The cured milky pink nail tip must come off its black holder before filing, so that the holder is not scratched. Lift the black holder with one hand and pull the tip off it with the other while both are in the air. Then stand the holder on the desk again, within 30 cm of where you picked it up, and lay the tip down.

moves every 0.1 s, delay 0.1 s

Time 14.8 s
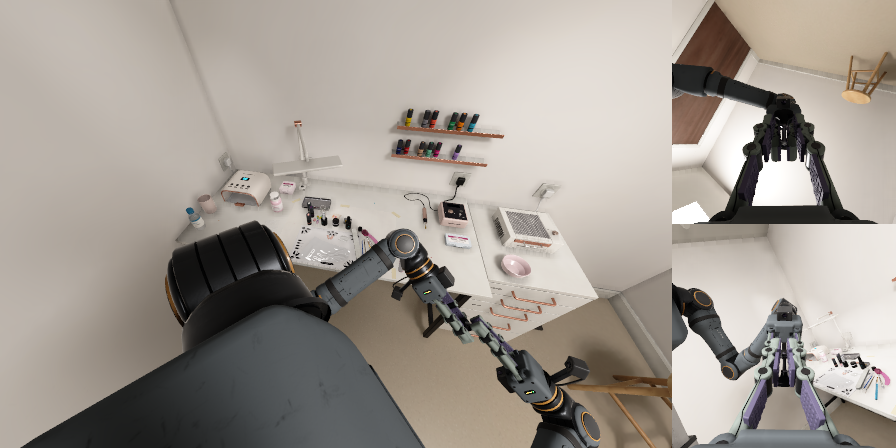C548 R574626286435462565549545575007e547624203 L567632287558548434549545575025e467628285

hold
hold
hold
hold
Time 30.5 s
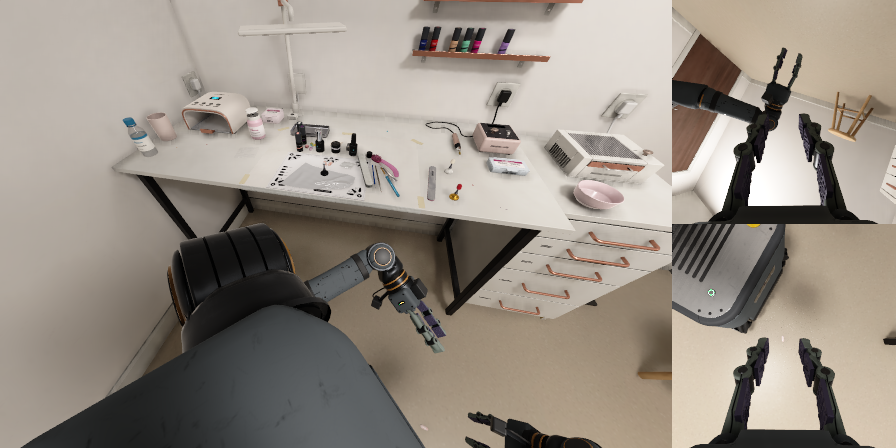C548 R586694245463591520548500588040e540628190 L556644287558548434549544575039e452625287

R499529500e501526501 L500529499e501527499
R500532500e501526501 L500532500e502527498
R500530500e501526501 L500530500e501527499
R500529499e501526501 L499528500e501527500
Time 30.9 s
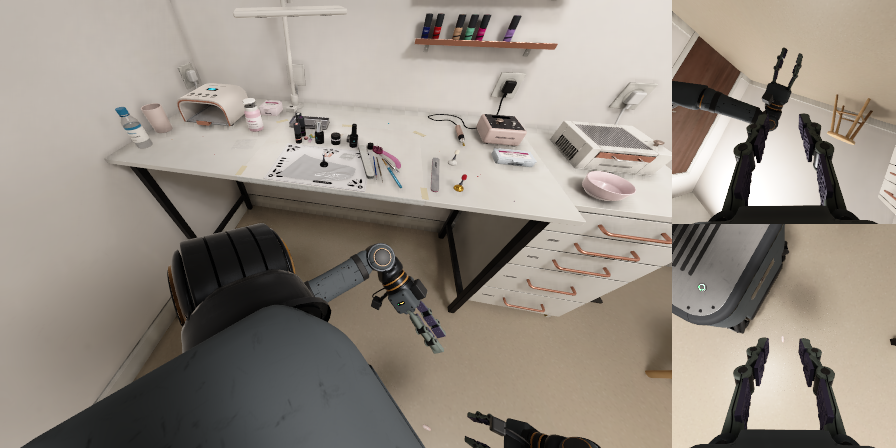C548 R586695245463591520548500588040e540628190 L556645286558548434549544575039e452625286

R500526499e501527500 L499526499e501527500
R500526499e501527500 L499526499e501527500
R500525500e500527500 L500525500e501527500
R500526500e500527501 L500526500e501527501
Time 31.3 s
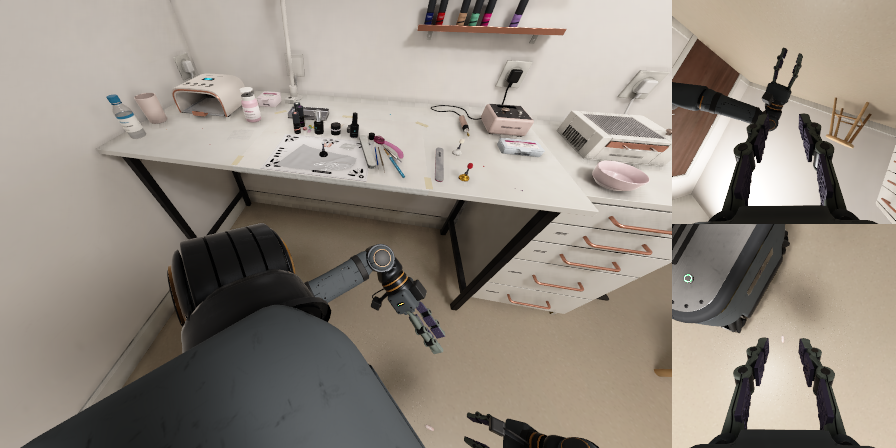C548 R586696245463591520548500588040e540628190 L556645286558548434549544575039e452625286

R500526500e500527501 L500527500e501527500
R499526500e500527501 L499526500e501527500
R499525500e500527501 L499525499e501527500
R500526500e500527501 L499526499e501527500
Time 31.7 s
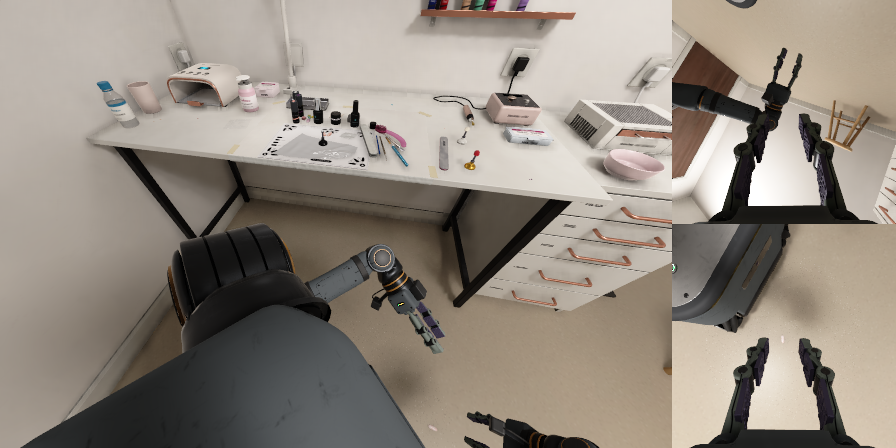C548 R586696245463591520548500588040e540628190 L556645286558548434549544575039e452625286

R500526500e501527500 L500526500e501527500
R500526500e501527500 L500526500e501527501
R500526499e501527500 L500526500e501527501
R500526499e500527500 L499526500e501527500
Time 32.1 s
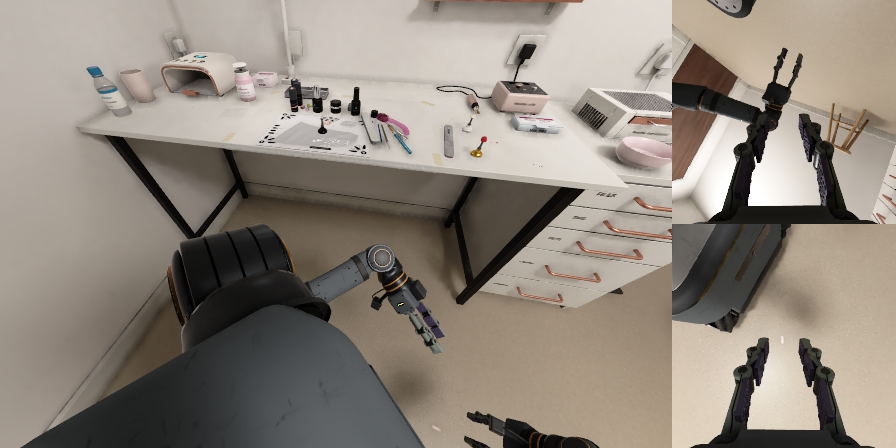C548 R586696245463591520548500588040e540628190 L556645286558548434549544575039e452625286

R500527499e501527501 L499526499e501527500
R500526500e500527501 L500526500e501527500
R500526500e500527501 L500526500e501527500
R500524500e500527501 L500525500e501527501
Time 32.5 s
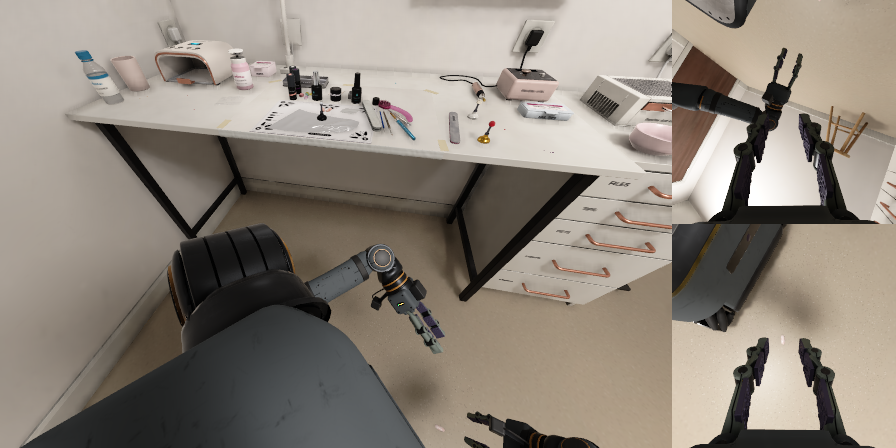C548 R586696245463591520548500588040e541628190 L556645286558548434549544575039e452625286

R499525500e500527501 L499525499e500527500
R499525500e500527501 L499525499e500527500
R499527500e500527501 L500527500e501527500
R500526500e501527501 L500526500e501527500
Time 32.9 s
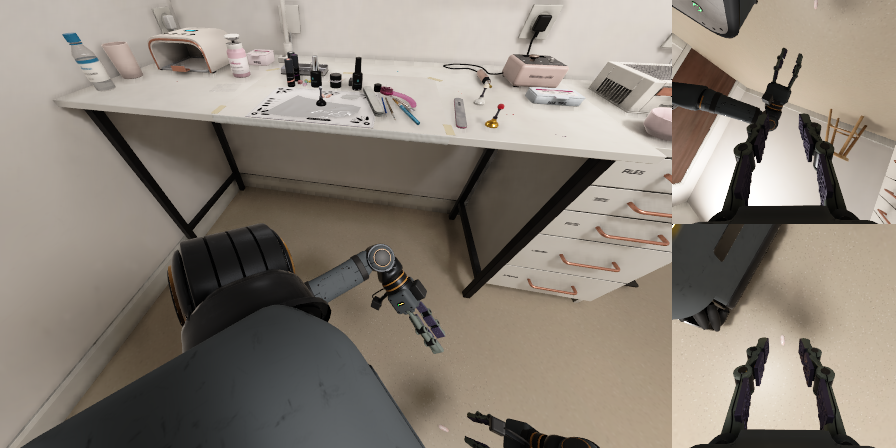C548 R586696245463591520548500588040e540628190 L556645286558548434549544575039e452625286

R500526500e501527501 L500526500e501527500
R500526500e501527501 L500526500e501527500
R500526500e500527500 L499526500e501527500
R500527500e501527500 L500527500e501527500
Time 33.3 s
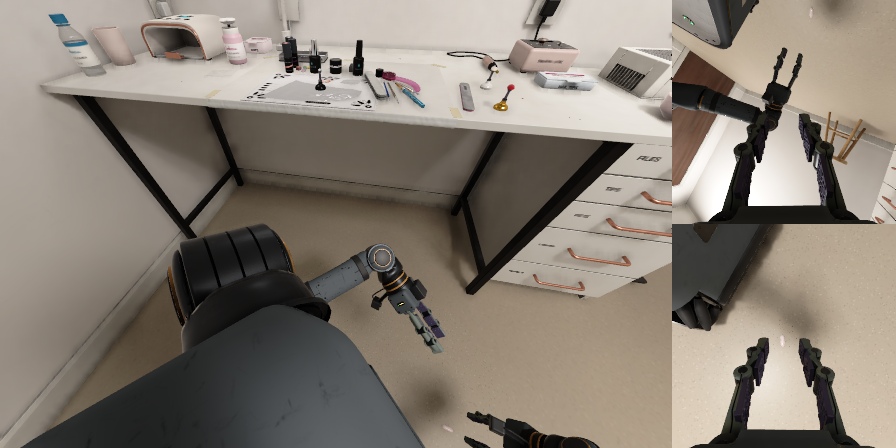C548 R586696245463591520548500588040e540628190 L556645286558548434549544575039e452625286

R500525500e500527500 L500525499e500527500
R500523500e500527500 L500523499e500527501
R500518500e499526499 L499518500e500526503
R500514499e500520500 L499514500e500519503
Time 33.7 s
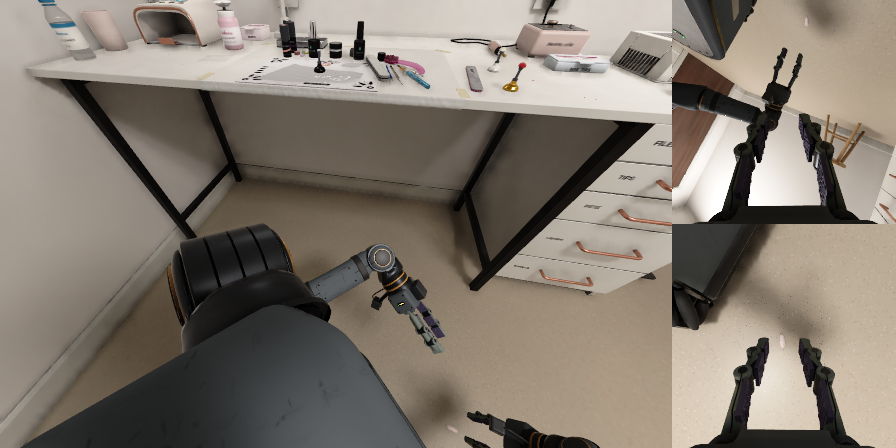C548 R586696245463591520548500588040e540628190 L556645286558548434549544575039e452625286

R500509499e500512500 L500508500e500512502
hold
hold
hold
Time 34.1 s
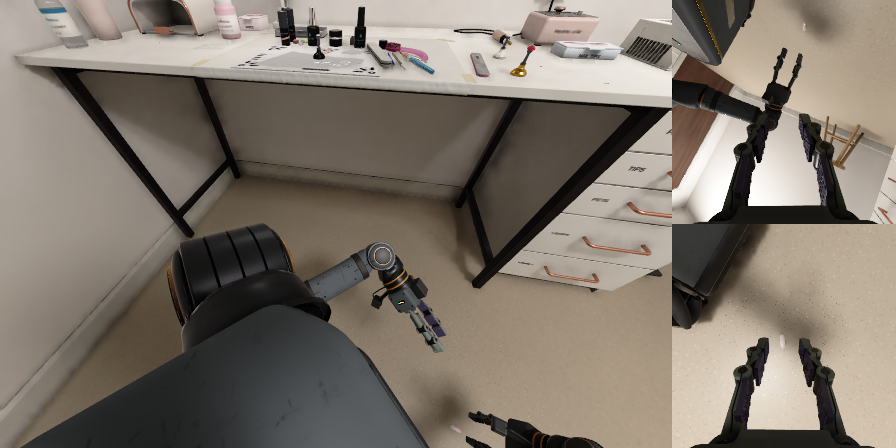C548 R586694245463591520548500588040e540628190 L556643287558548434549544575039e452625287

R498505500500499499484
R497511501499498498500
R495520501498497497500
R495527502498497496500
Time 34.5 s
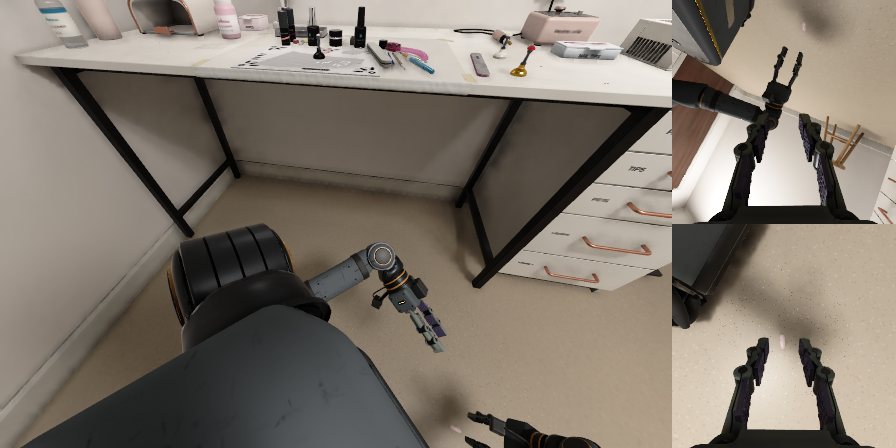C548 R586695245463591520548500588040e540628190 L556643287558548434549544575039e452625287

R494530502498496496500
R494530502498496496500
R495525501498497496500
R497519501499498496500
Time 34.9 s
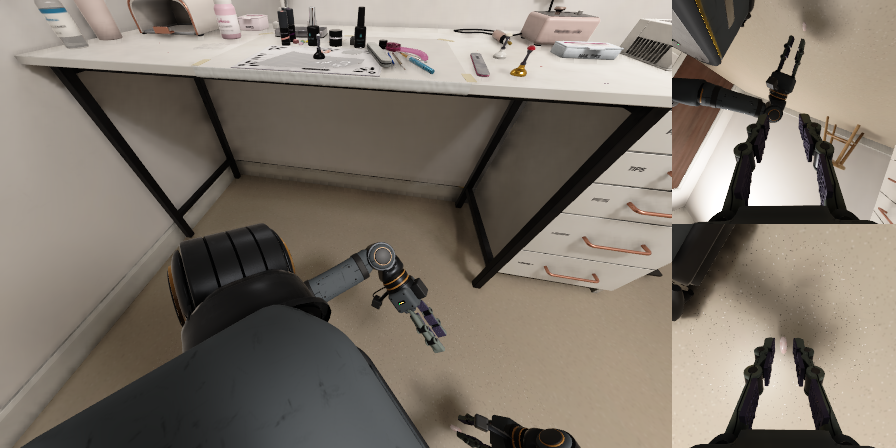C548 R584705246466593516543500590024e539628194 L556643286558548434549544575039e452625287

R498511501
hold
hold
hold
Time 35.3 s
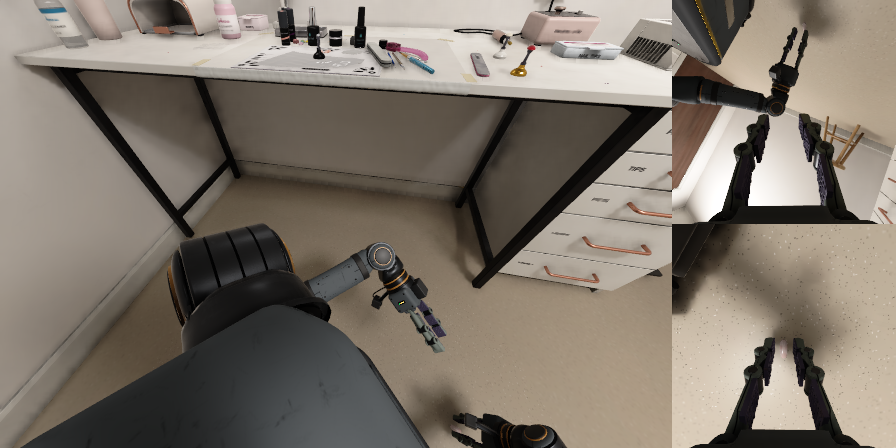C548 R583710246469594514542500591024e538628195 L556643286558548434549544575039e452625287

hold
hold
hold
R501500501
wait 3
R499503500
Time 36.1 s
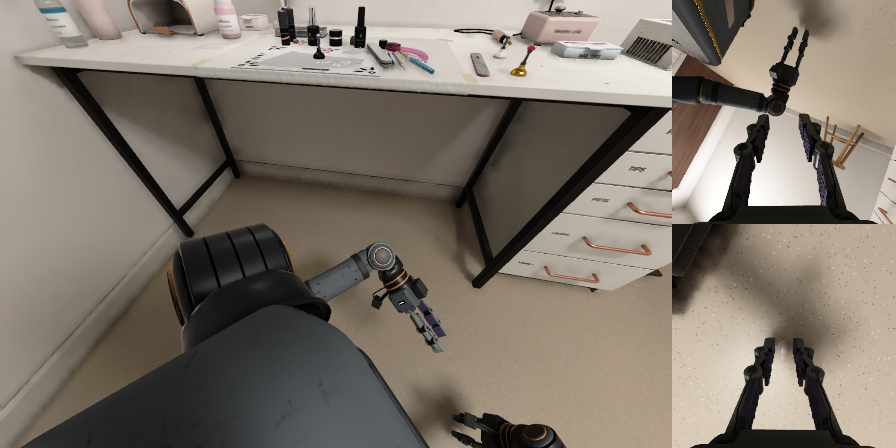C548 R583711246469594514542500591024e539628195 L556643286558548434549544575039e452625287

R498508500500499500500
R498511500
R498510500
R499509500
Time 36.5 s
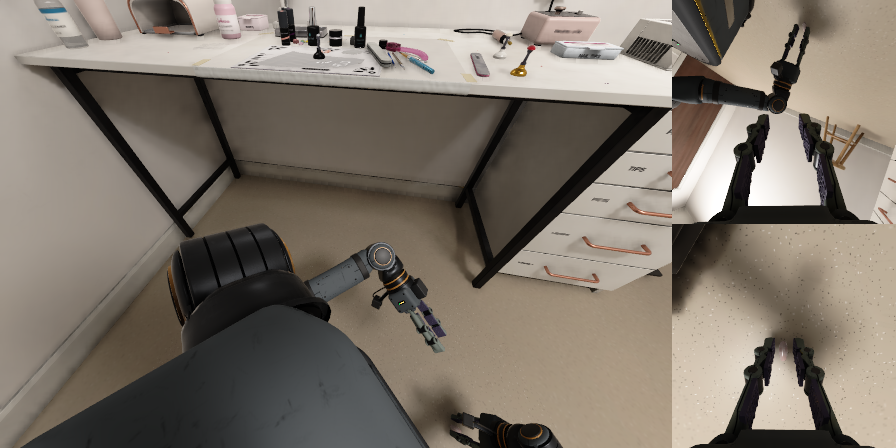C548 R583713246469594514541500591024e539627196 L556643286558548434549544575039e452625287

R499507500
hold
hold
hold
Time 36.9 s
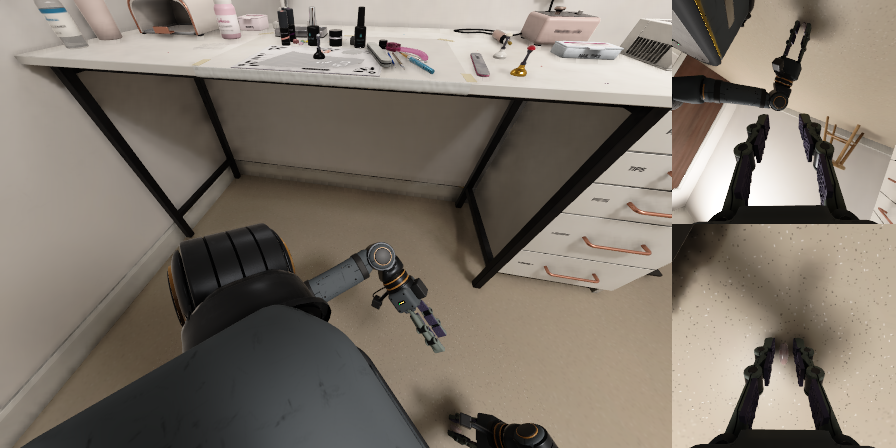C548 R583716246469594514541500591024e540627196 L556643286558548434549544575039e452625287

R500499500500500500492
R500500500
hold
hold
hold
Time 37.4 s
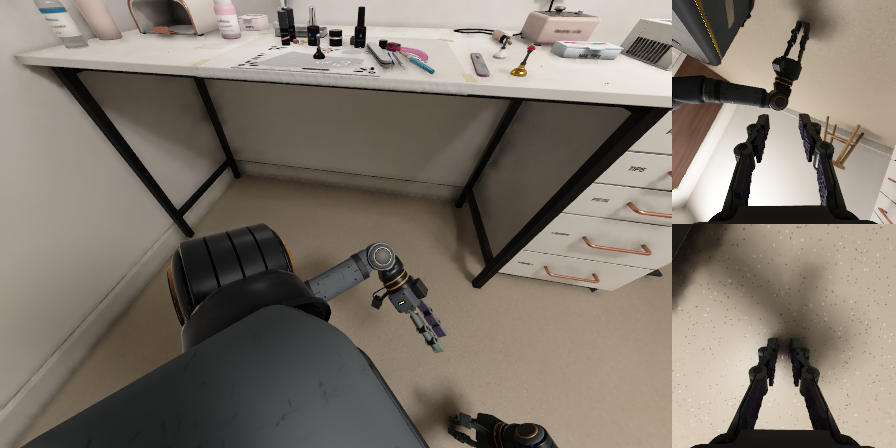C548 R583716246469594514541500591016e540627197 L556643286558548434549544575039e452625287

R500500500
R500501500
hold
hold
hold
R500501499500500500493
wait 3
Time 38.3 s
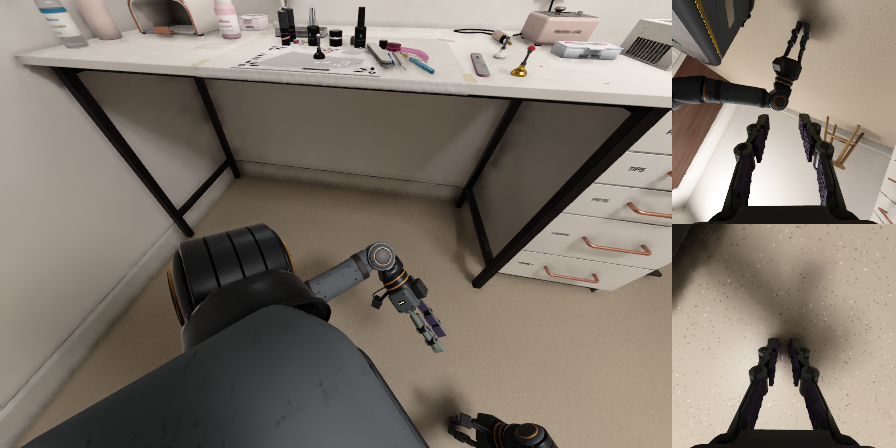C548 R583716246469594514541500591013e541627197 L556643286558548434549544575039e452625287

hold
hold
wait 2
R499500500500500500503
R499499500
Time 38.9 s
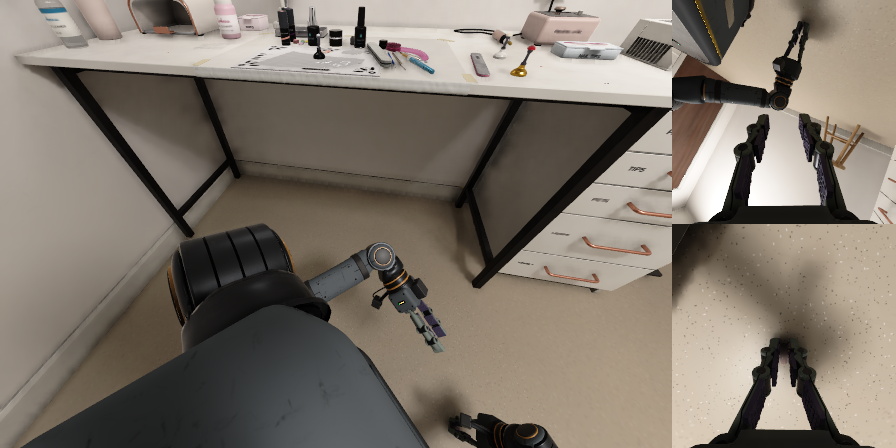C548 R583716246469594514541500591010e541627197 L556643286558548434549544575039e452625287

R499497500
R499496500500500500497
R500494500
R500492500
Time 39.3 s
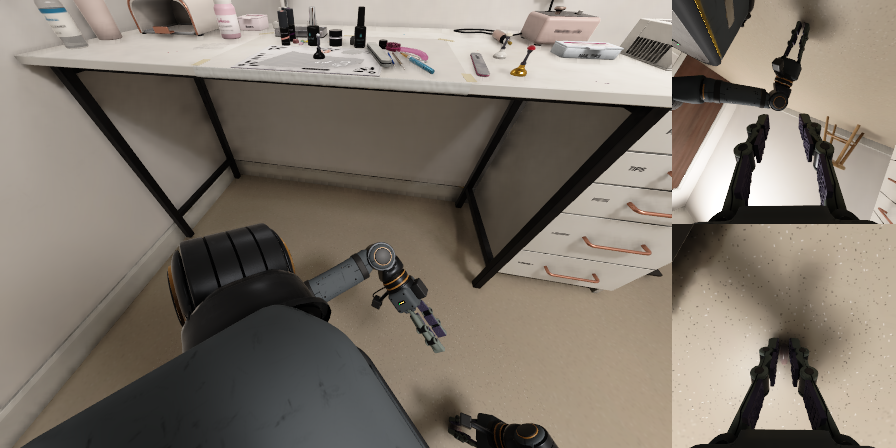C548 R582715246469594514541500591013e540627196 L556643286558548434549544575039e452625287

R500491500
R500492500
R500494500
hold
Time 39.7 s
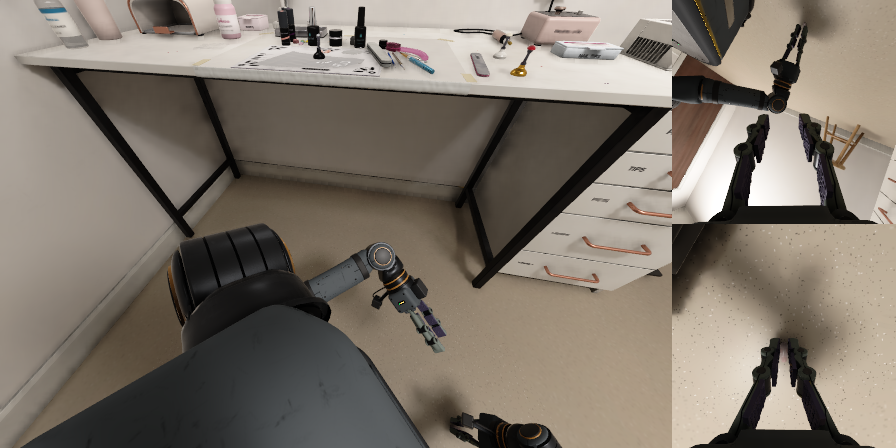C548 R583713246469594514541500591010e539627196 L556643286558548434549544575039e452625287

hold
hold
R500499500500500500508
hold
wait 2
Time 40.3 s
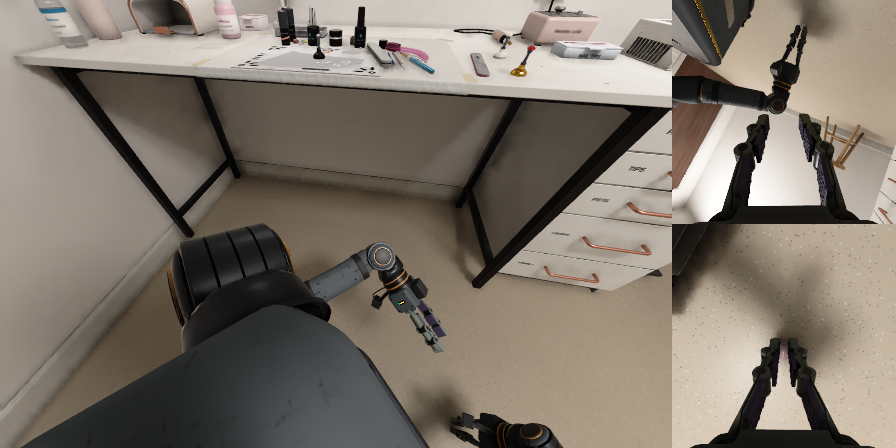C548 R583712246469594514541500591010e539627196 L556643286558548434549544575039e452625287

hold
hold
hold
R500503499
R501506498
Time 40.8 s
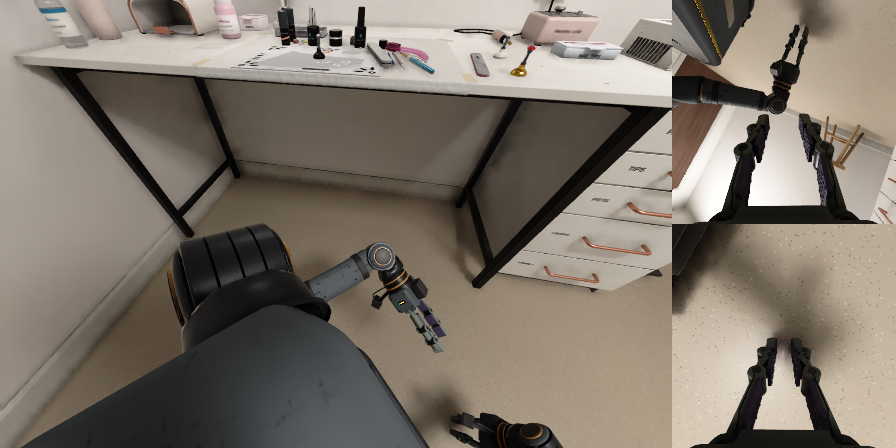C548 R583712246469594514541500591018e539627196 L556643286558548434549544575039e452625287

R502509498
R502509498
R502507499
R501504500
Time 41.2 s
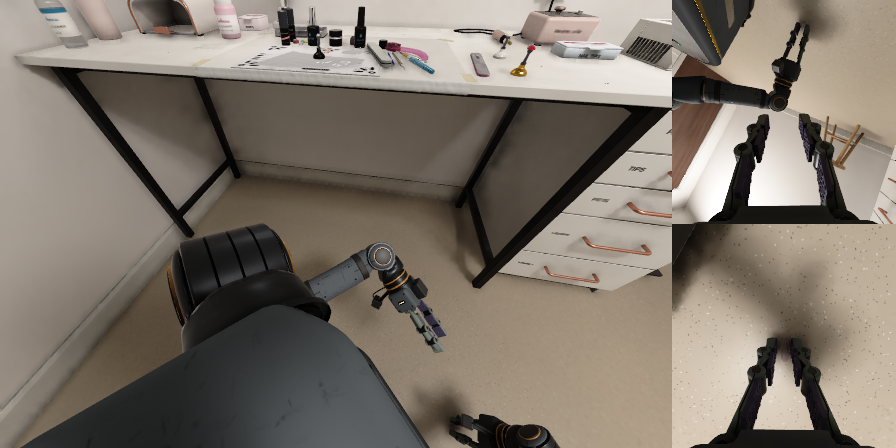C548 R583715246468594514541500591018e540627196 L556643286558548434549544575039e452625287

hold
R500501500
R500501500500500500491
R500501500500500500491
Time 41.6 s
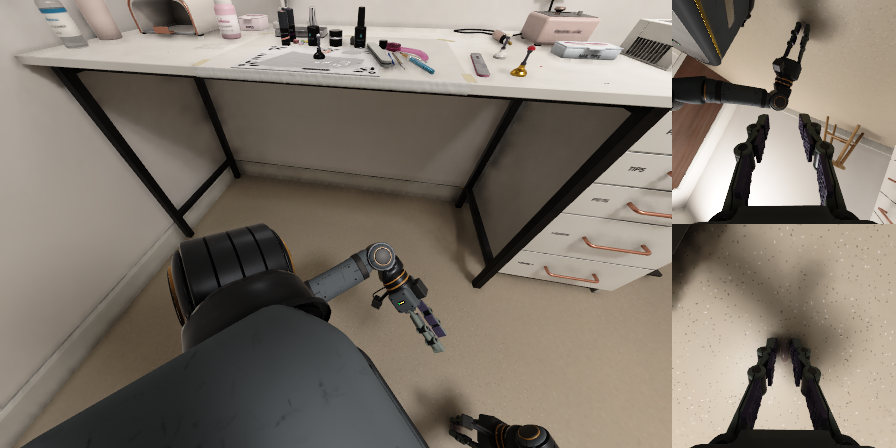C548 R583716246468594514541500591018e541627196 L556643286558548434549544575039e452625287

hold
hold
hold
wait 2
R499501499500500500504
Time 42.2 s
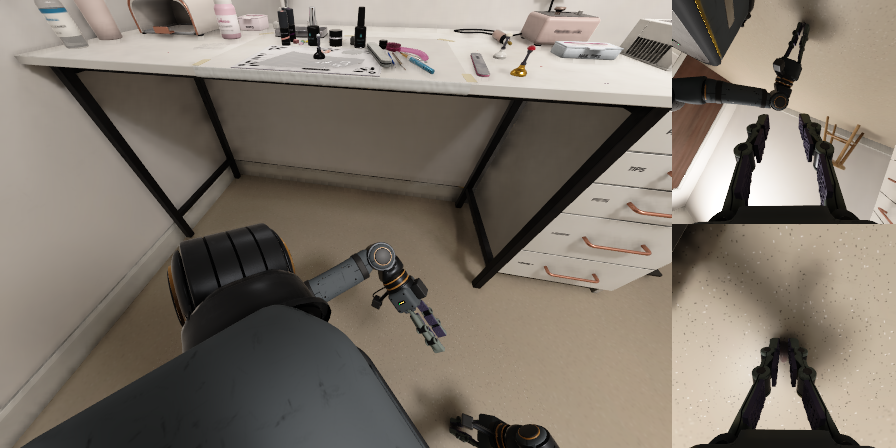C548 R584716246468594514541500591010e541627196 L556643286558548434549544575039e452625287

hold
R499501499500500500497
hold
R499501499499500500496
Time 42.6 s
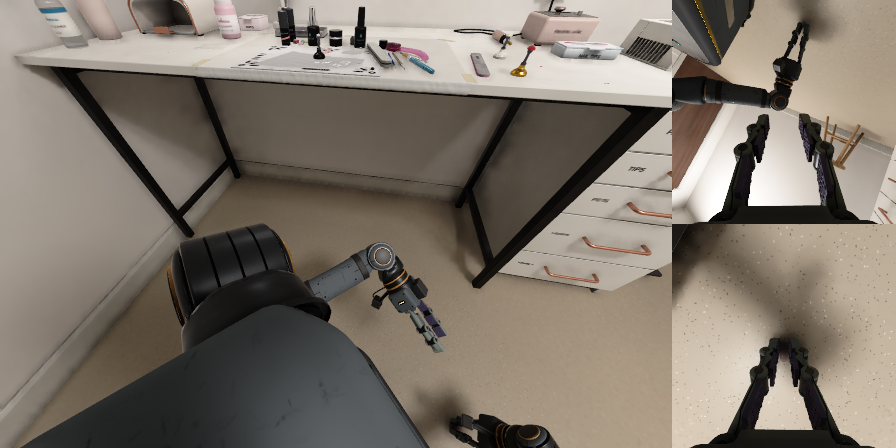C548 R584716246468594514541500591014e541627196 L556643286558548434549544575039e452625287

hold
hold
R499501499500500500500
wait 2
R499500499
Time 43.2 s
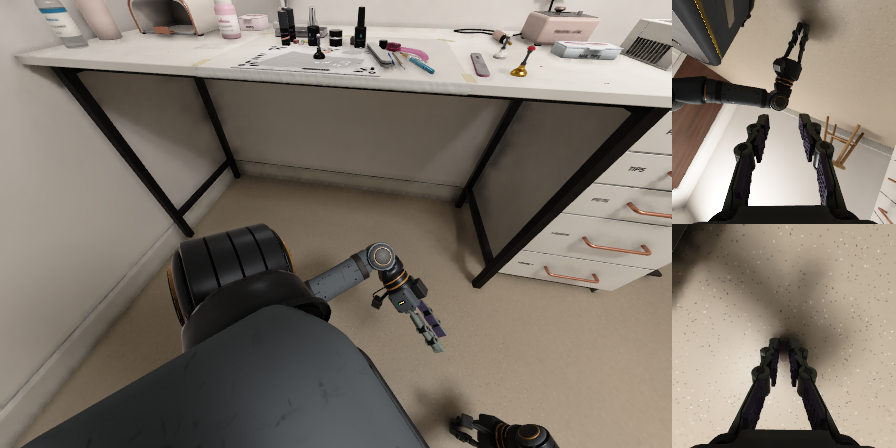C548 R584716246469594514541500591011e541627196 L556643286558548434549544575039e452625287

R499499499
R499498499
R499497499
R500494500
R500493500
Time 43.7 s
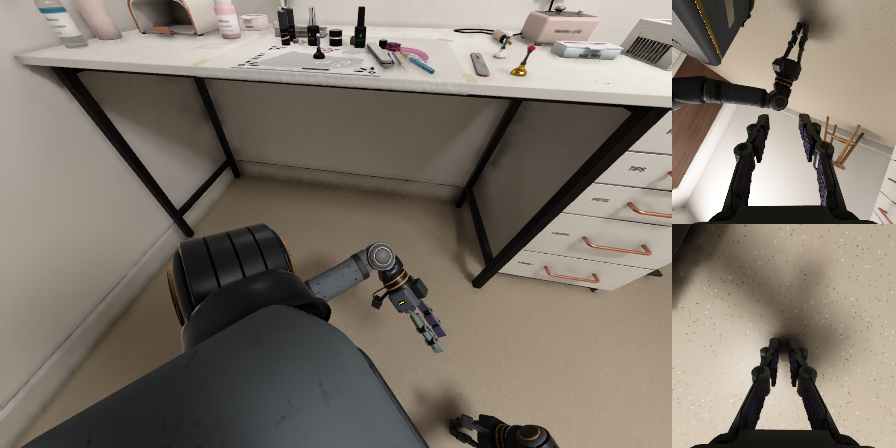C548 R583716246468594514541500591011e541627196 L556643286558548434549544575039e452625287

R500491501
R500490500
R500490500
R500490500
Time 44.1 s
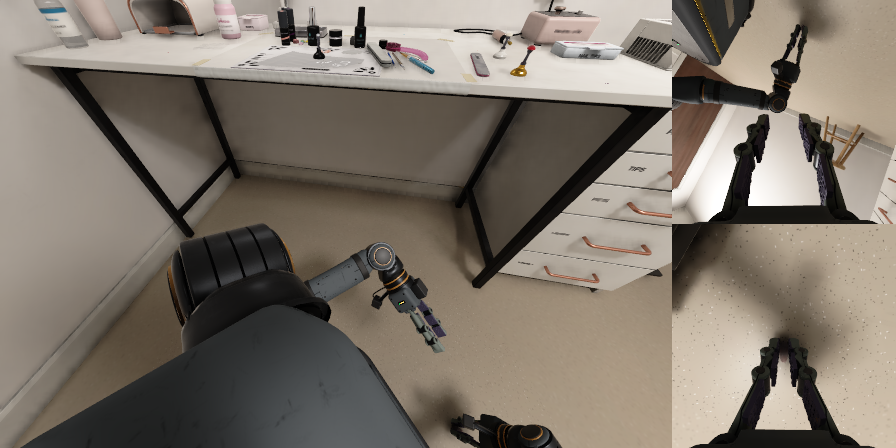C548 R583713246469594514541500591011e540627196 L556643286558548434549544575039e452625287

hold
hold
hold
hold
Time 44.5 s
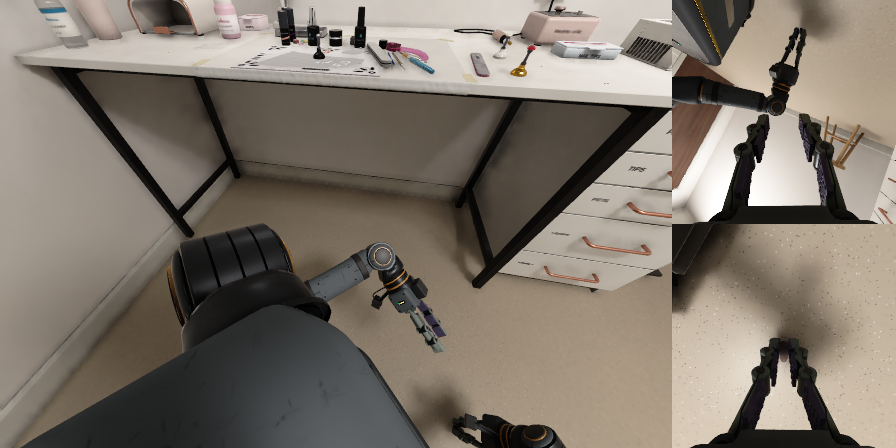C548 R583711246468594514541500591011e539628195 L556643286558548434549544575039e452625287

R500491500
R500483500501499499500
R500476502503495498500
R499476504506490497500
R498481507508485497500
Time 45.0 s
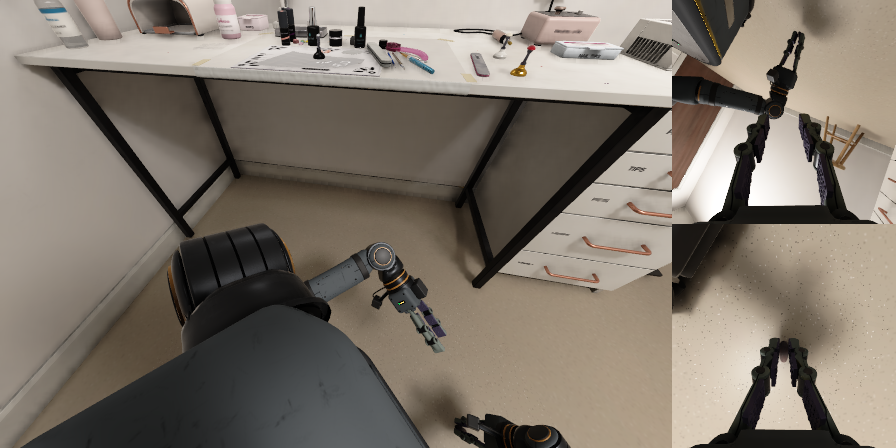C548 R583707246469594515540499592011e537628194 L556643286558548434549544575039e452625287

R498486508510482496500
R498490509511480495500
R498492509512480495500
R499492509513480495500
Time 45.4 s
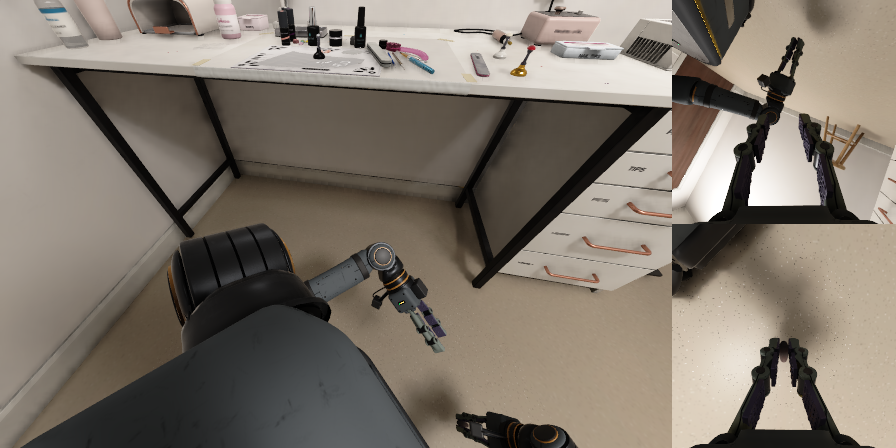C548 R583702248470594518524489596011e534628194 L556643286558548434549544575039e452625287

R498493509513480495500
R498493509512479494500
R498493509512479494500
R498492509512480495500
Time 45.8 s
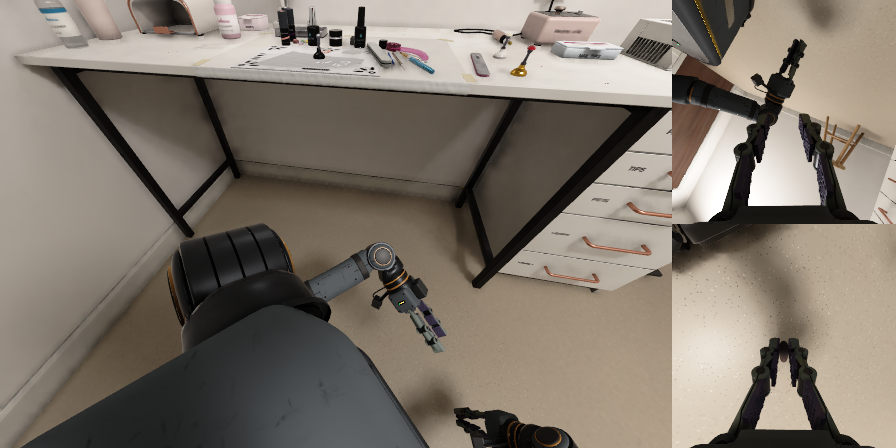C548 R582699251471592525497473596011e533628193 L556643286558548434549544575039e452625287

R498492509512480495500
R498492509512480495500
R498492509513480494500 L500500500500500500486
R498492509513480494500 L501502500500502500500
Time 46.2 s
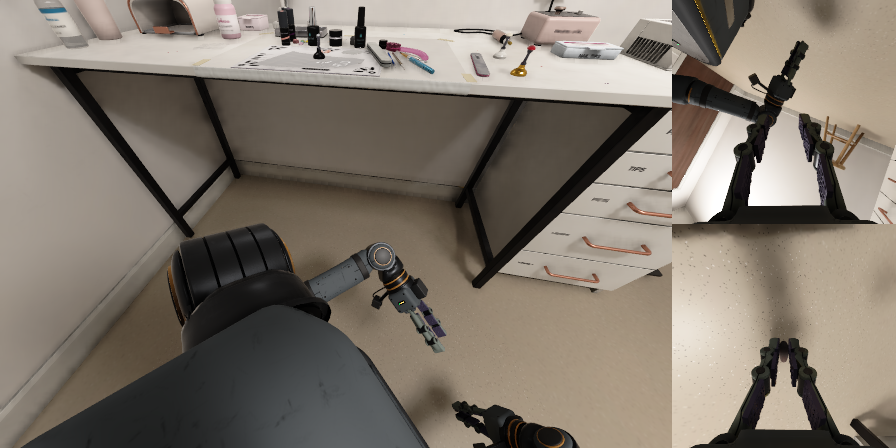C548 R582697254470590531472461588011e533628193 L556643286558548434549544575039e452625287

R498492509512479494500 L503506499500503500500
R498492509512479495500 L506510499500505500500
R498492509512479495500 L508515499501507500500
R498492508512480495500 L511520500501510500500
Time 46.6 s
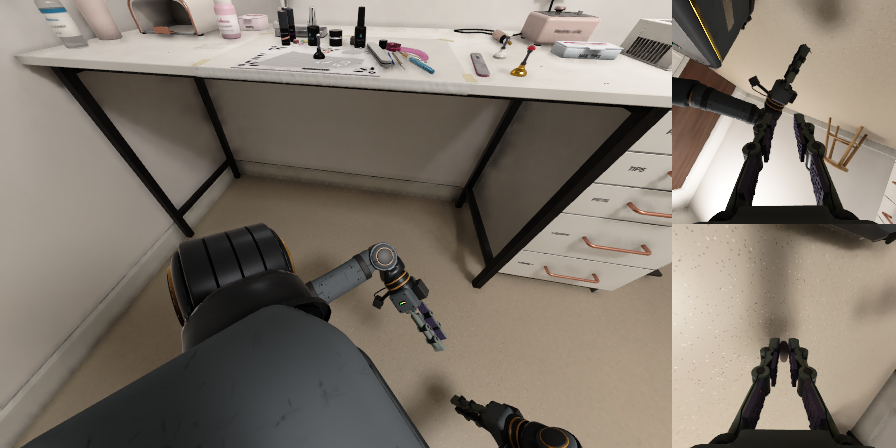C548 R581694257469588536452453574011e533628193 L557645286556548433551544574026e455626286

R498492509512480495500 L514524500501512500500
R498492509512480495500 L516527499501513499500
R498492509513480495500 L517528499501514499500
R498492509513480494500 L517529498502515500500
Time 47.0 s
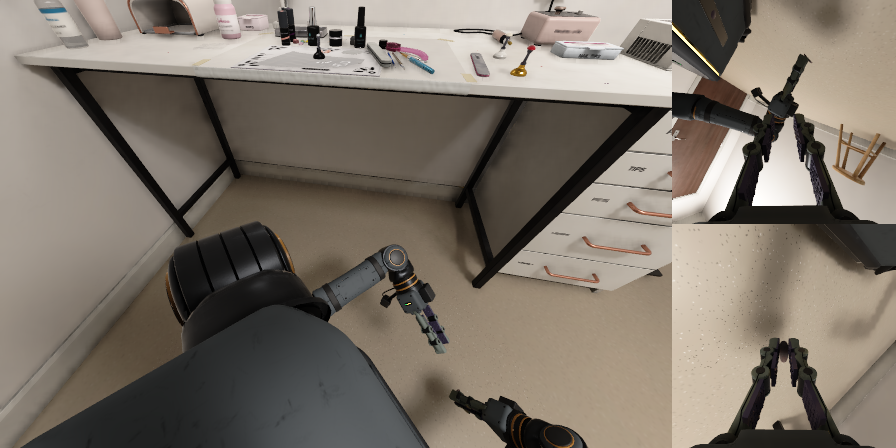C548 R580692260464584540432447551011e534628193 L562653286547548426560544567025e466628285

R498492508512479494500 L517528498502515500500
R498492508512479494500 L517528497502515500500
R498492508512479495500 L516527497502515500500
R498492509512480495500 L515526497502515500500
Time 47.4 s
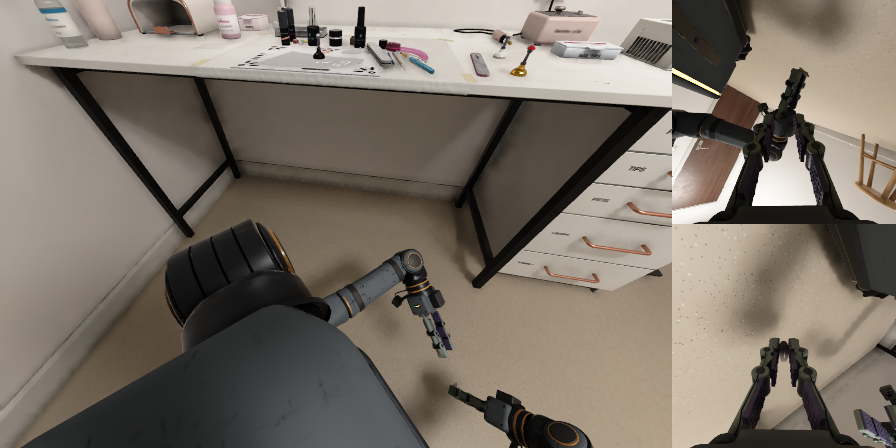C548 R580689263460581543419447525011e536628195 L567663286533549419572543555025e481627287

R497492509512480495500 L514525496502515500500
R497492509512480495500 L513523496503515500500
R498491509512480495500 L511521496503514500500
R498492508512481495500 L509517496503512500500
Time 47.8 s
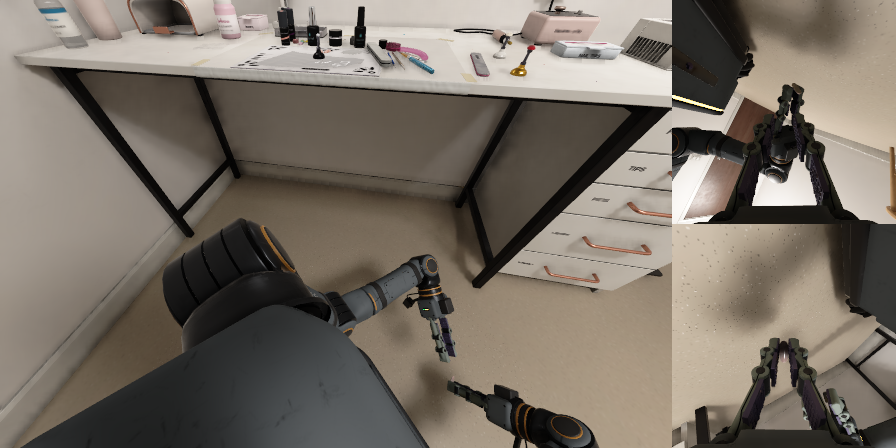C548 R579687266455578543413450498011e539627197 L572672284519550415580542542025e496623290

R498493507511483495500 L507514496502509500500
R498494505508487496500 L505510497502507500500
R498496503505491497500 L504507498502505500500
R500497502503495499500
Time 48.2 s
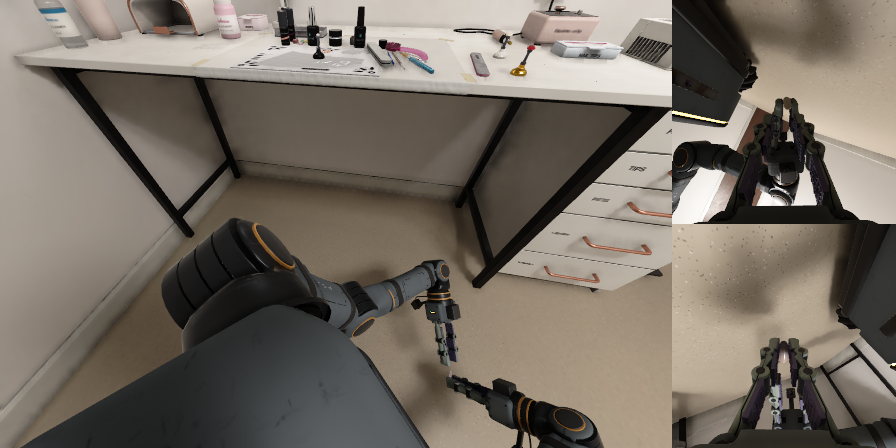C548 R578685269450575543413457474011e541627199 L575678283508551414585541532025e506618294

hold
hold
hold
hold
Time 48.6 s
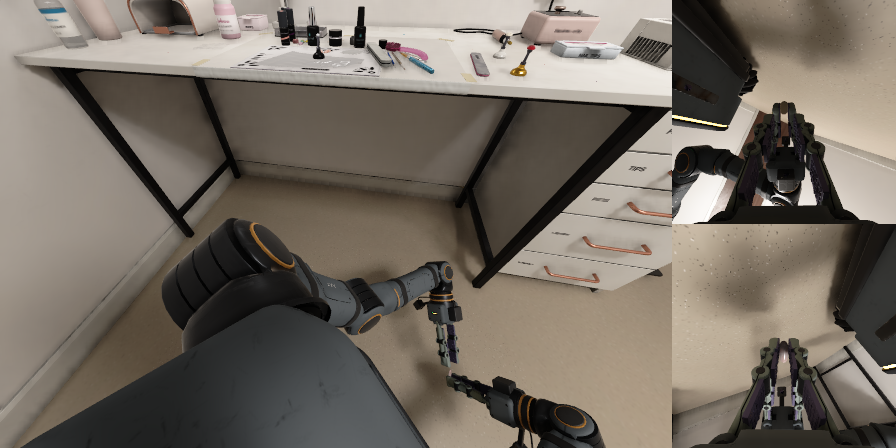C548 R578684269449574543414458469011e542626200 L576679283506552415586541531025e508617294

hold
R499499500500500499500
L500499501
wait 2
L500500500
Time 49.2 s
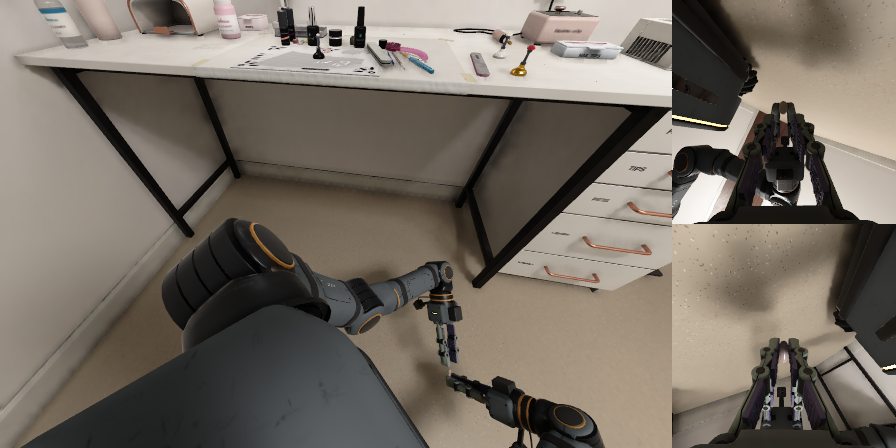C548 R578684269449575543414459469011e541627200 L576679283506552415586541531025e508617294

hold
hold
hold
L499501495500501500495
L499504490
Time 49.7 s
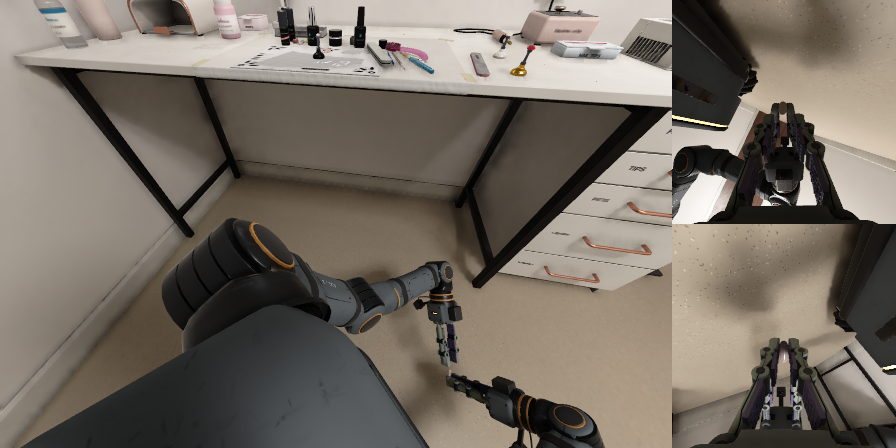C548 R578684269449575543414459469011e541627200 L576679283506552415586541531025e508616294

L499506487
L500506488
L500504490
L500503492
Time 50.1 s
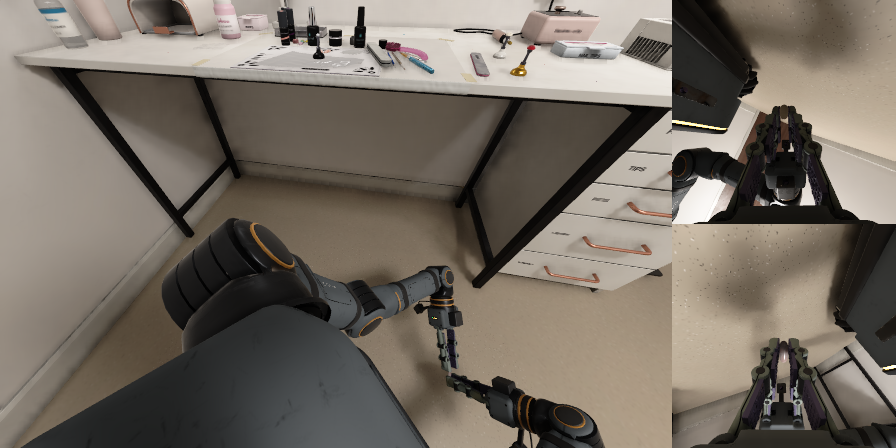C548 R578684269449575543414459469011e541627200 L575681280505552415586541530020e508617293

hold
hold
hold
L500499500500500500489
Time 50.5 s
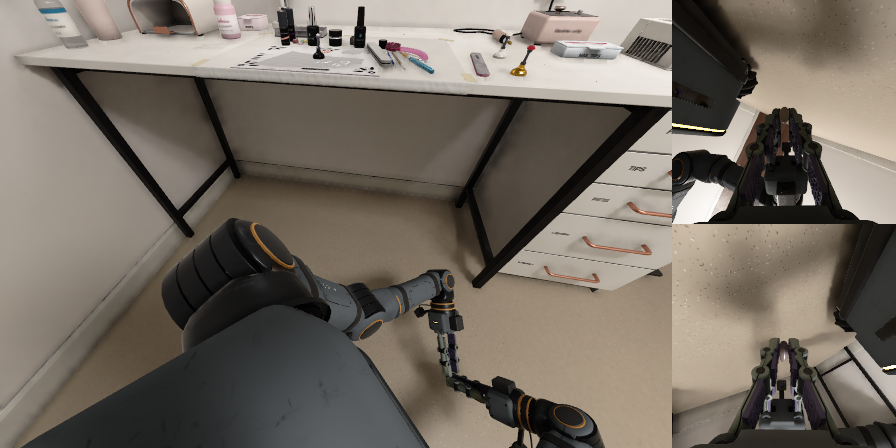C548 R578684269449575543414459469011e541627200 L576682278505552415586541530020e508617292

hold
L500499500
hold
L500499500500500500497
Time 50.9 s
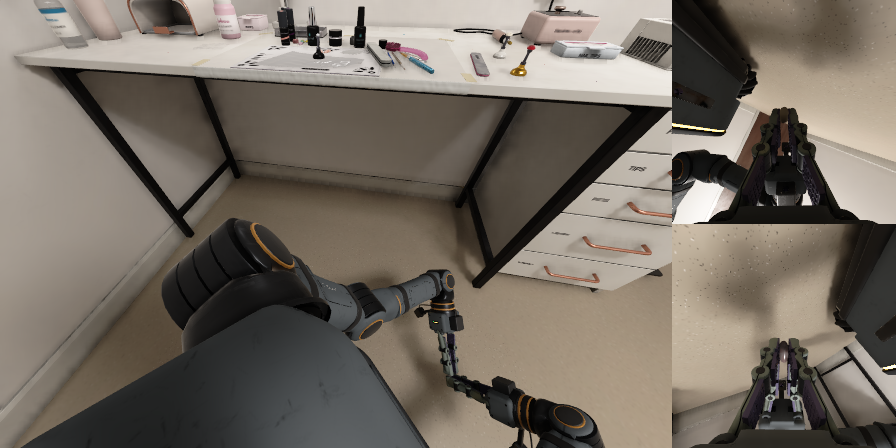C548 R578684269449575543414459469011e541627200 L576682278505552415586541530010e508617292

hold
hold
hold
R500499500500500500514
hold
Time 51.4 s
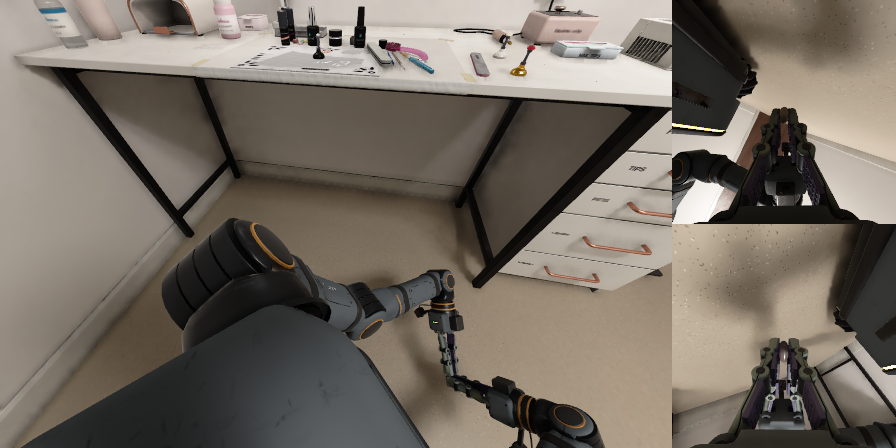C548 R578684269449575543414459469011e541627200 L576682278505552415586541530010e509617292

hold
hold
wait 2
R501498498
R504495494
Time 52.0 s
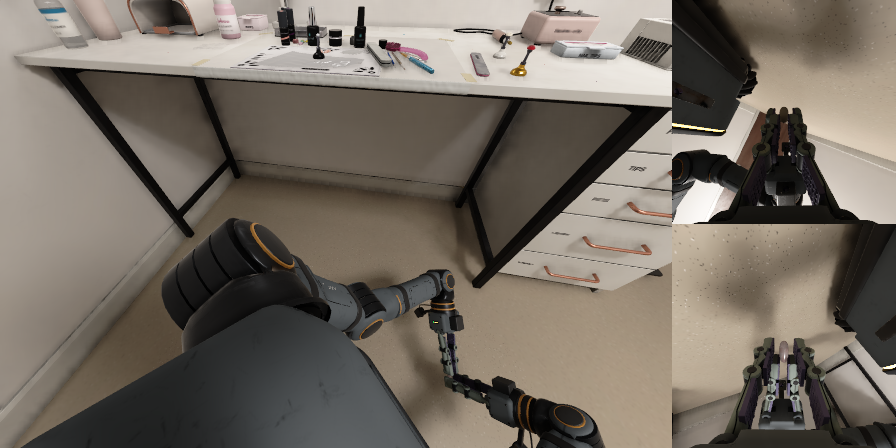C548 R578684269449575543414459469025e541627200 L576682278505552415586541530010e509617292

R508490489 L499499499
R512485484
R516481480500500500534
R518479477
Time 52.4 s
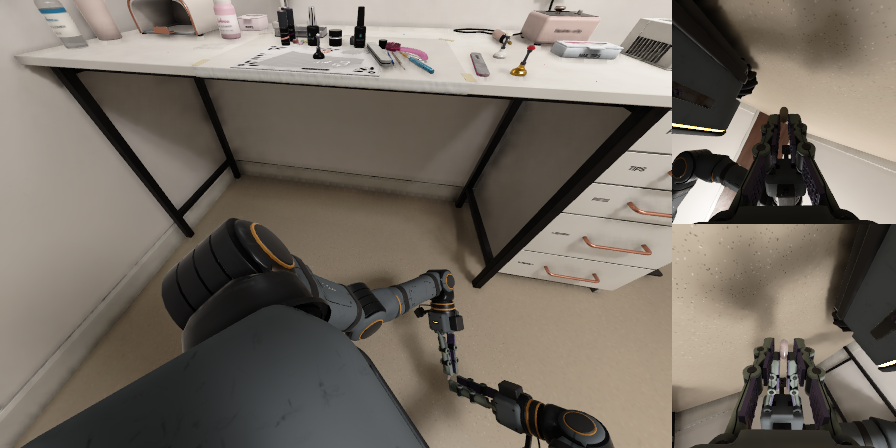C548 R580682266449575543414459469025e542627197 L576682278505552415586541530010e508617292

R517480478
R514484482
R510488488
hold
